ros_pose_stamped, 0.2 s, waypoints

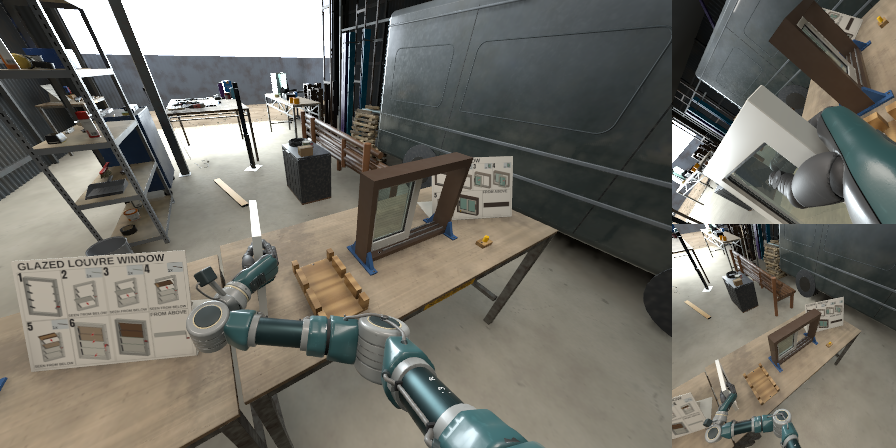R 618 128 246, 97 23 -2, 23 -97 0, 0, tips 15 40 124, 21 53 125, 6 51 125, -12 50 121, -27 49 109. Base. Head -8 35. Camera 143 -12 630, 81 -12 -58, -14 -99 0
pose: {position: {x: 0.6178, y: 0.1283, z: 0.2456}, orientation: {x: -0.708, y: -0.084, z: -0.697, w: 0.080}}
gripper: {position: 0.0000}
thumb: {thumb_x: 0.0153, thumb_y: 0.0398, thumb_z: 0.1242}
index: {index_x: 0.0209, index_y: 0.0530, index_z: 0.1248}
middle: {middle_x: 0.0057, middle_y: 0.0515, middle_z: 0.1249}
ring: {ring_x: -0.0121, ring_y: 0.0496, ring_z: 0.1211}
little: {little_x: -0.0266, little_y: 0.0486, little_z: 0.1087}
base: {forward: 0.0000, left: 0.0000, turn_left: 0.000}
head: {pan: -0.141, tilt: 0.610}

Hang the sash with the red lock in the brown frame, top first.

pose: {position: {x: 0.6172, y: 0.1279, z: 0.2619}, orientation: {x: -0.706, y: -0.083, z: -0.699, w: 0.082}}
thumb: {thumb_x: 0.0212, thumb_y: 0.0810, thumb_z: 0.0993}
index: {index_x: 0.0193, index_y: 0.0324, index_z: 0.1138}
middle: {middle_x: 0.0049, middle_y: 0.0383, middle_z: 0.1176}
ring: {ring_x: -0.0115, ring_y: 0.0459, ring_z: 0.1192}
little: {little_x: -0.0262, little_y: 0.0478, little_z: 0.1079}
head: {pan: -0.140, tilt: 0.611}
